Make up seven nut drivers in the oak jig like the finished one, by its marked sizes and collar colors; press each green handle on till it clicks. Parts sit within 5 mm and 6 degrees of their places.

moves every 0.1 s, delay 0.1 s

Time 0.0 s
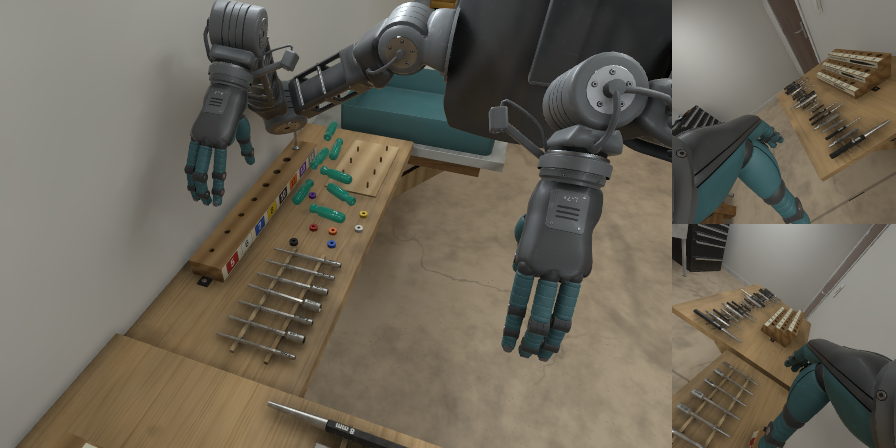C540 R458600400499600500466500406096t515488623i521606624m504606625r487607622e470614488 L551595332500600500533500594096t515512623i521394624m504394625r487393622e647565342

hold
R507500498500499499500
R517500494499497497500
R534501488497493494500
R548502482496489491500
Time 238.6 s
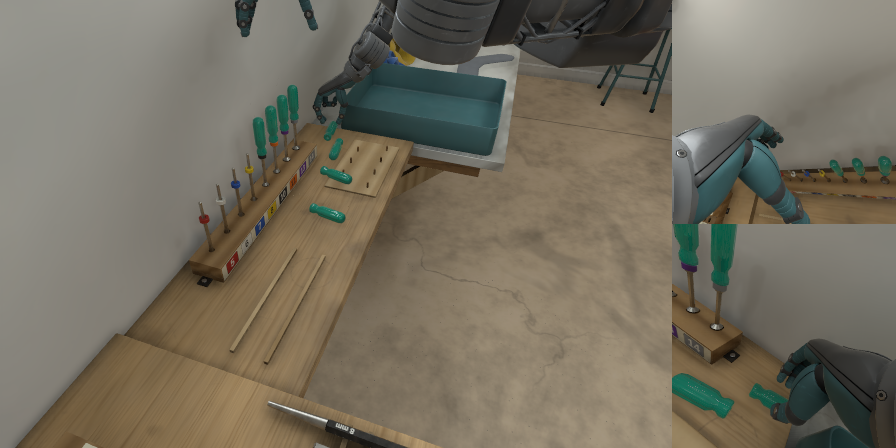C540 R495652551497599489403499523031t515524625i524570625m506570625r490541566e561549611 L474560457500600500599500515096t515512623i521394624m504394625r487393622e528530376

Re493496498
hold
Re492493499
hold
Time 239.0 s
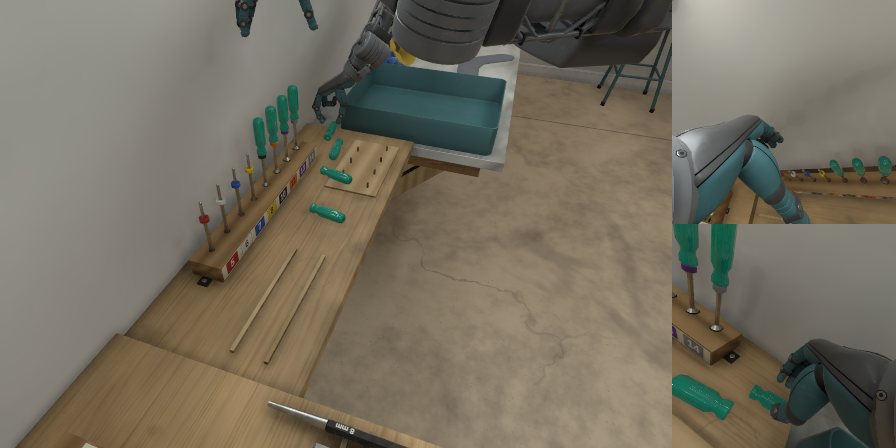C540 R495652551496599489403499523031t515524625i524570625m506570625r490541566e559548611 L474559457500600500599500515096t515512623i521394624m504394625r487393622e528530376

Re491493498
hold
Re490493497
Re490493497
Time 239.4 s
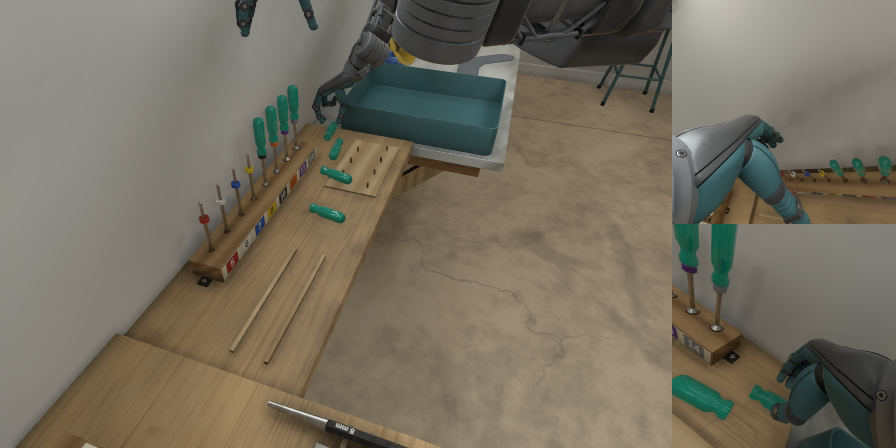C540 R495652551496599488403499523031t515524625i524570625m506570625r490541566e556545610 L474559457500600500599500515096t515512623i521394624m504394625r487393622e528530376

Re491492498
Re491494497
R501501500e489493496
Re490492497
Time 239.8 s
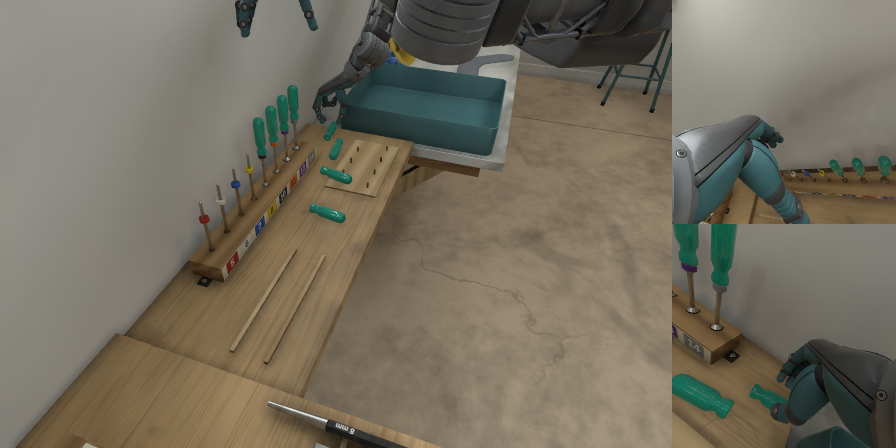C540 R495652551496599488403499523031t515524625i524570625m506570625r490541566e553543609 L475560457500600500599500514096t515512623i521394624m504394625r487393622e528530376

hold
hold
hold
hold
R500503501
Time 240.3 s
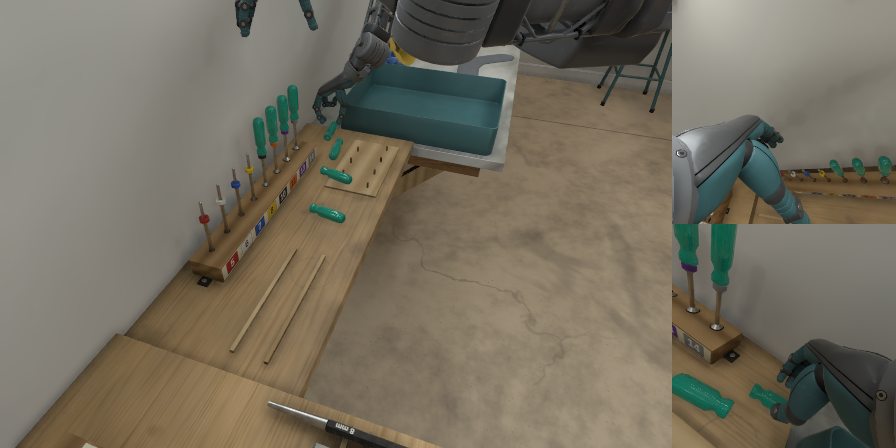C540 R495652551496599488403499523031t515524625i524570625m506570625r490541566e550541608 L474560457500600500599500514096t515512623i521394624m504394625r487393622e528530376

R500506501
R500510500
R499512500e496508497
R500514500
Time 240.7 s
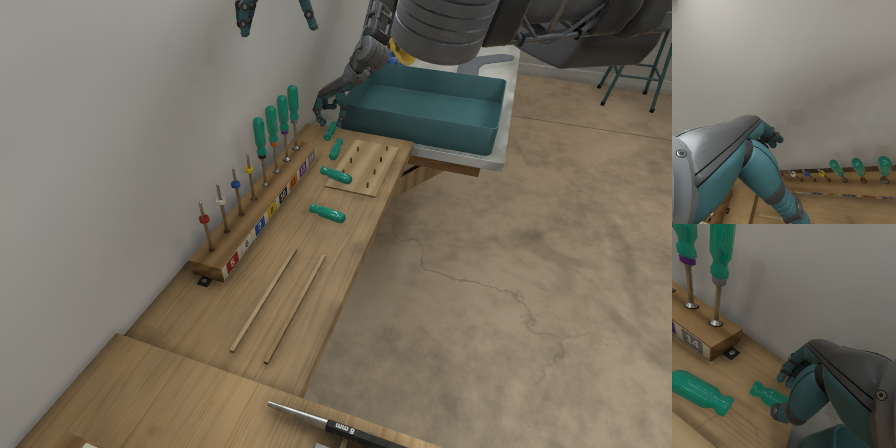C540 R495655551496599488403499523031t515524625i524570625m506570625r490541566e549542607 L474560457500600500599500515096t515512623i521394624m504394625r487393622e528530376

R501515501
R500512500
R499508500500500501500e500507499
R500504500
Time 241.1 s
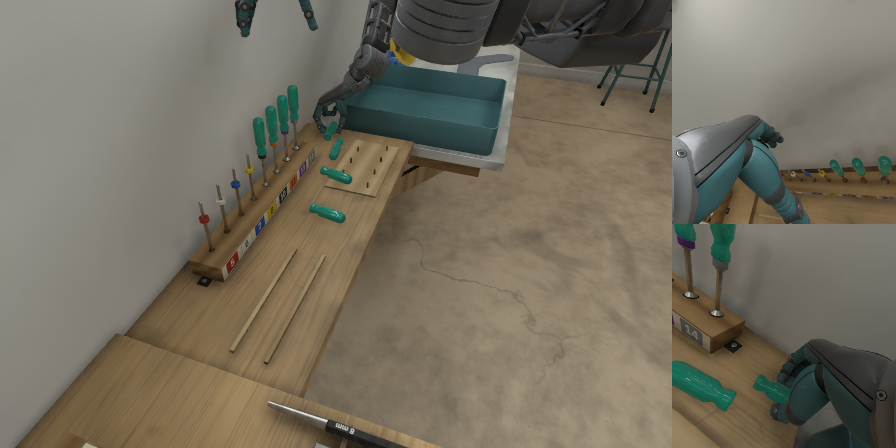C540 R495660551496599488403499523031t515524625i524570625m506570625r490541566e546545606 L474560457500600500599500515096t515512623i521394624m504394625r487393622e528530376

hold
hold
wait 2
Rt500506500i500495500m500495500
hold
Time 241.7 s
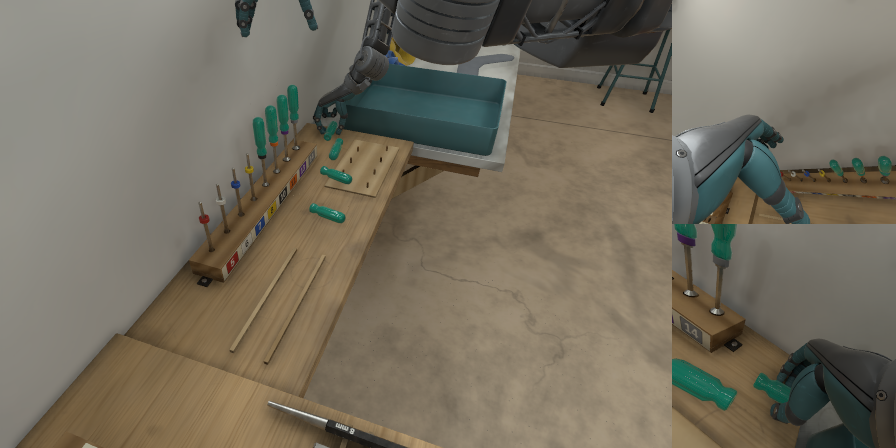C540 R495661551496599488403498523031t515524625i524570625m506570625r490541566e547546606 L474560457500600500599500514096t515512623i521394624m504394625r487393622e528530376

Rt500506500i500494500m500495500
Rt500501500i500499500m500495500
Rt501507498i499497499m500498499
Rt501514496i499494498m500496498r500500497
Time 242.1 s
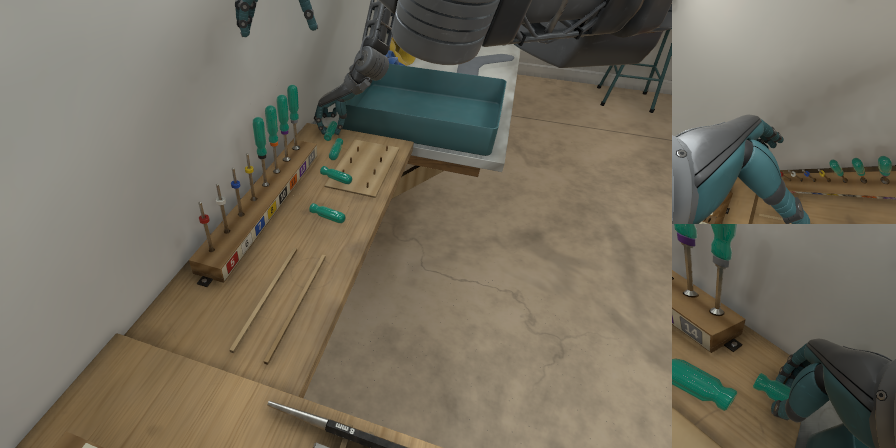C540 R495661551496599488403498523023t515527625i524566626m506565626r490541566e547546606 L474560457500600500599500515096t515512623i521394624m504394625r487393622e528530376

Rt502519494i499491498m500494497
Rm500493497r500500497
Ri499490497m499492497r500500497
Ri498490497m499491497
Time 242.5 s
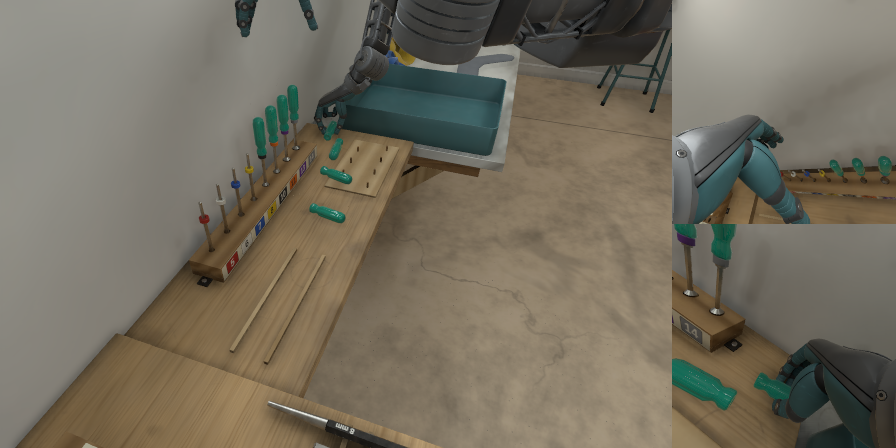C540 R495661551496599488403498523020t515530624i524565626m507565625r490541563e547546606 L474560457500600500599500515096t515512623i521394624m504394625r487393622e528530376

Rr500500497
hold
Rm500492497r500501497
R500498499e504501502
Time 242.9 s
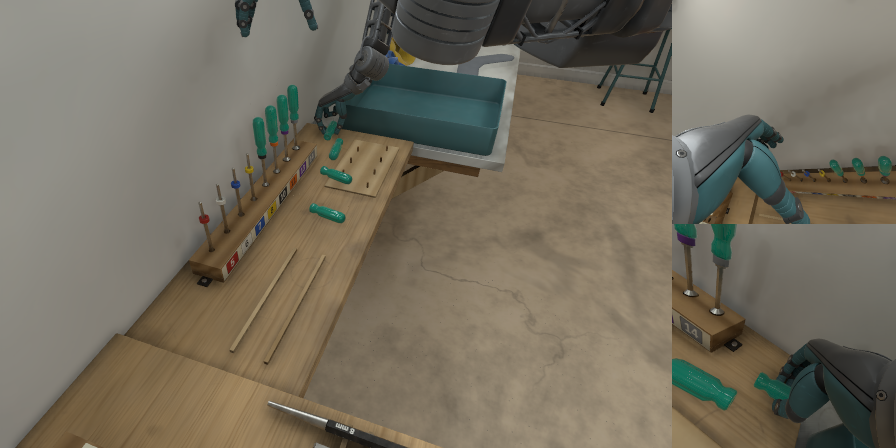C540 R495661551496599488403498523020t515530624i524565626m506565625r490541559e547546606 L474560457500600500599500515096t515512623i521394624m504394625r487393622e528530376

R503488497501499499500e512499506
R506476492503498499500r500501498e518497509
R508462477508492499500e512496506
R507455460515486498500e492497497
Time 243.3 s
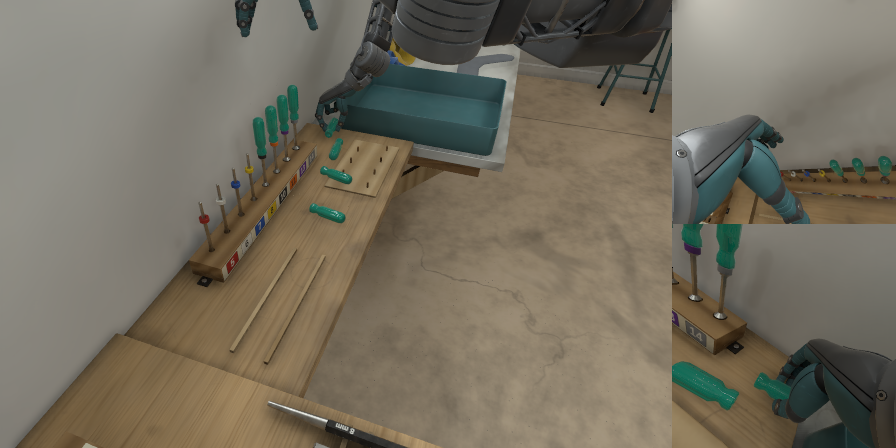C540 R496657550497599490402499522020t515530624i524565626m506565625r490542557e551546608 L474560457500600500599500514096t515512623i521394624m504394625r487393622e528530376

R502454446520481498500e467499484
R497458441523478499500
R493464440525477501500
R490468440526476503500e435503445
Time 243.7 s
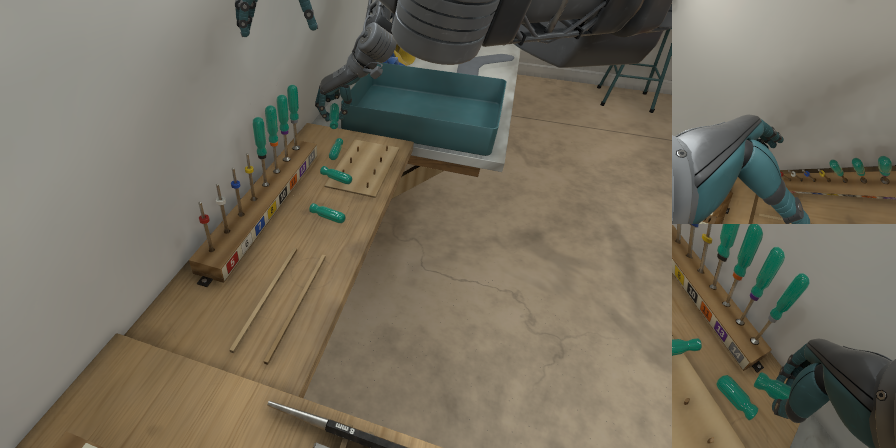C540 R497637529498598518400499494020t515530624i524565626m506565625r490542556e535546598 L474560457500600500599500515096t515512623i521394624m504394625r487393622e528530376

R487472440527476506500e436500435
R486474442527475508500e444497430
R486477442526475510500e454495429
R484479443524475512500e465495430
